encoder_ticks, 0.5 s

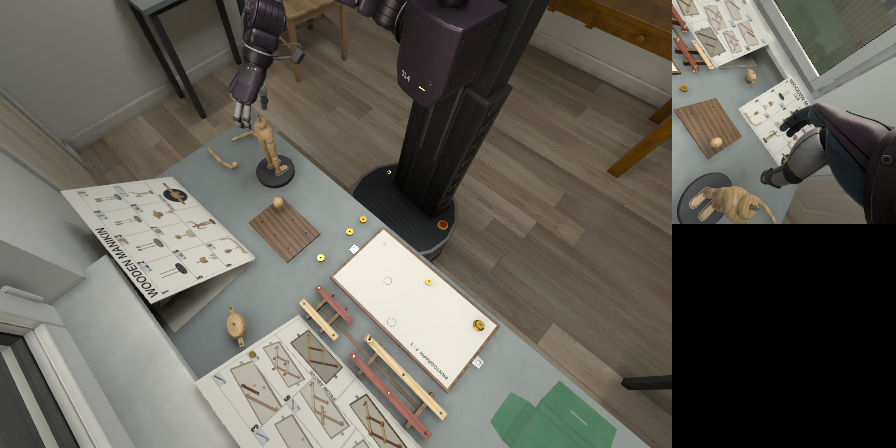R joints 118 46 -105 111 80 -63 42, 520 -121 1037, 6 -10 -99, 91 41 2, 58, tips 13 4 105, 20 74 105, 5 75 106, -9 34 55, -18 32 50. Torso joints 597. Base. Camera 704 464 1606, -26 -38 -89, -80 59 -2
3390,2575,849,3306,2955,1332,2531,58,13,4,105,20,74,105,5,75,106,-9,34,55,-18,32,50,597,0,0,2048

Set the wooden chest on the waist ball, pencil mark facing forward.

3391,2577,849,3308,2956,1331,2531,58,13,3,105,20,75,105,5,75,106,-9,34,55,-18,32,50,597,82,86,2216
